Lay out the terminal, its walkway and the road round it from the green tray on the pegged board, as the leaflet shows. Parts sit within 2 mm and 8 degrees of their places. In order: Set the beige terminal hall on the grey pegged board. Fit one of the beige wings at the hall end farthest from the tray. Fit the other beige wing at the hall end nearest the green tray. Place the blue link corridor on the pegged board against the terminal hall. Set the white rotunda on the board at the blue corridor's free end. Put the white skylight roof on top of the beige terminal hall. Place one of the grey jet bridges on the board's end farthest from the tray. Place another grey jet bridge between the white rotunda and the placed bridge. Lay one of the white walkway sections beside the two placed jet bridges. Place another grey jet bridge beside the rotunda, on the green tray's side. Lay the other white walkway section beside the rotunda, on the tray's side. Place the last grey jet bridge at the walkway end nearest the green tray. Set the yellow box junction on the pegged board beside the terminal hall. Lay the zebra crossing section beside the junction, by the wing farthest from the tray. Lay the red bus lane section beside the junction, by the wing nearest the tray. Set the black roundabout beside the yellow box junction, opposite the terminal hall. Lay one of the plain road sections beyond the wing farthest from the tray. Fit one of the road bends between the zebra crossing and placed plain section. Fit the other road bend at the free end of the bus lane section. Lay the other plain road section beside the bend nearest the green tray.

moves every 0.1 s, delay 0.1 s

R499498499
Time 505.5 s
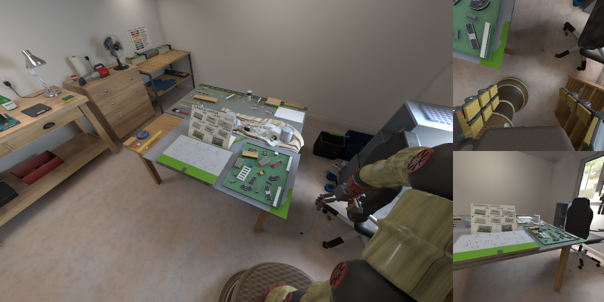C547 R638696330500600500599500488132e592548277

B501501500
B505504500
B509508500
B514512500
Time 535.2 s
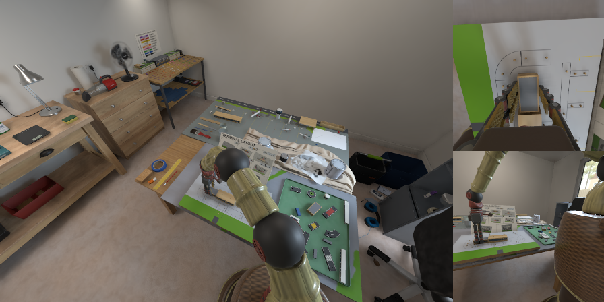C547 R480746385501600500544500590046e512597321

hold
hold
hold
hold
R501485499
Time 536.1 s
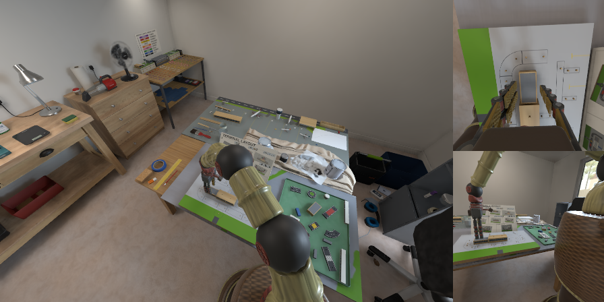C547 R481736384501600500544499590054e513591319

R542488492499509500500
R550493490499513500500
R551496490500517500500
R551498490500519500500
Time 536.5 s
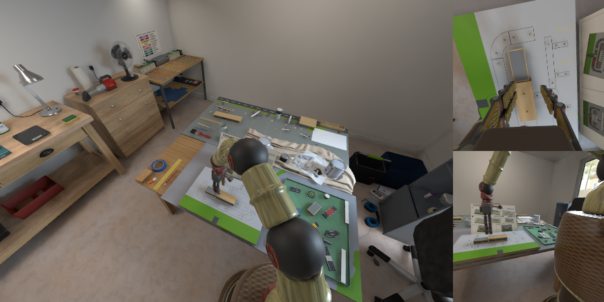C547 R499732381500600500557500582059e522583317

R550498490500519499500
R550498490500518499500
R550499489500518499500
R550498490500519500500
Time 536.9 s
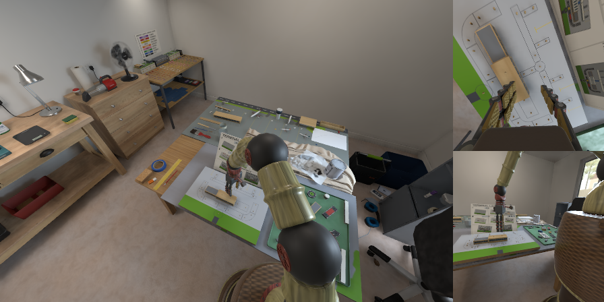C547 R520733377500600500577500563059e534578316

R550498490499519500500
R550498491500519499500
R550499490500518499500
R550498490500518499500
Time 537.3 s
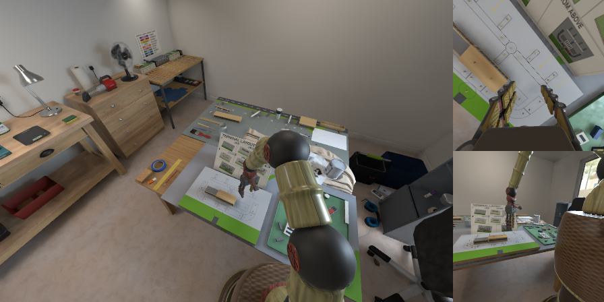C547 R540733373500600500592500539059e545575315

R550498490500519499500
R550498491500519499500
R550498490500518500500
R550499490500518500500
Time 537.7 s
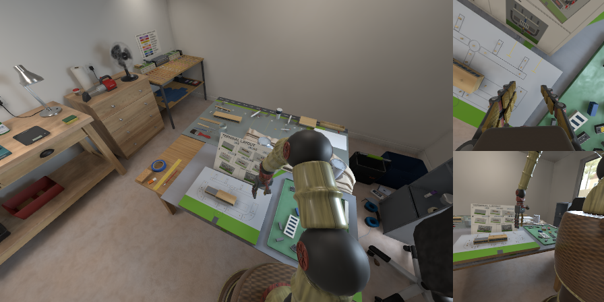C547 R561732370500600500599500512059e558574314

R550499491500519499500
R550498491500519499500
R550498490500518499500
R550498490500518499500
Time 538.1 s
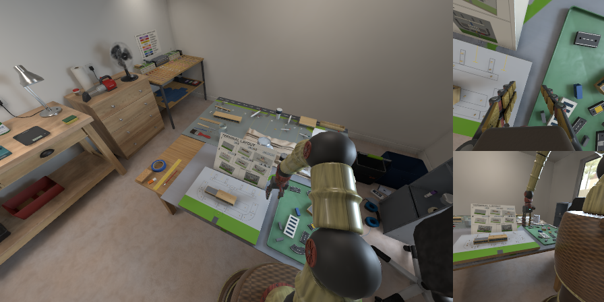C547 R582733366499600500599501485059e570573312

R550499491500519499500
R550498491500519499500
R550499490500518499500
R550498490500518499500
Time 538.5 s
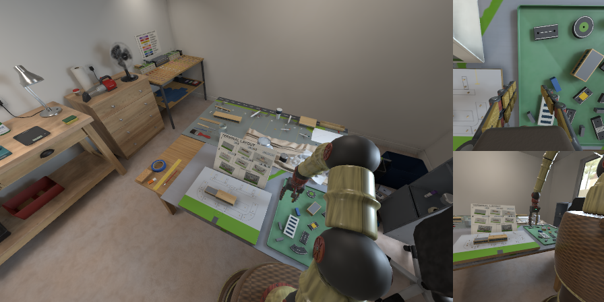C547 R604733362499600500591501458059e582574309

R549498491500519499500
R549498491500519499500
R549500490500518499500
R550501491500518499500
